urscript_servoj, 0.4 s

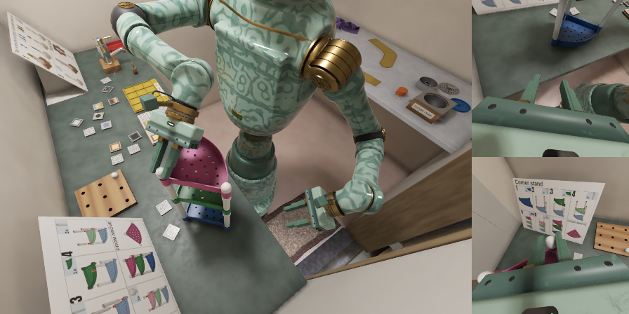R joints 103 -2 -92 90 74 -90 -71, 530 135 343, 75 24 -62, 30 -95 -1, 21. L joints -28 31 40 122 -126 92 -84, 310 392 118, 53 -49 -69, -71 -70 -5, 40. Torso joints 405. Base. Camera 587 415 754, -41 -38 -83, -71 70 3
servoj([1.7907, -0.0279, -1.6076, 1.5779, 1.2969, -1.5787, -1.2425]) # right
rq_move(206) # right
servoj([-0.4921, 0.5383, 0.6909, 2.1303, -2.2041, 1.6133, -1.4745]) # left
rq_move(162) # left
set_torso([0.405])
set_base([0.000, 0.000, 0.0000])

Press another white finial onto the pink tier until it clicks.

servoj([1.7642, -0.0373, -1.6267, 1.5645, 1.2738, -1.5615, -1.2437]) # right
rq_move(254) # right
servoj([-0.4862, 0.5426, 0.6868, 2.1237, -2.2046, 1.6138, -1.4731]) # left
set_base([0.000, 0.000, -0.0001])
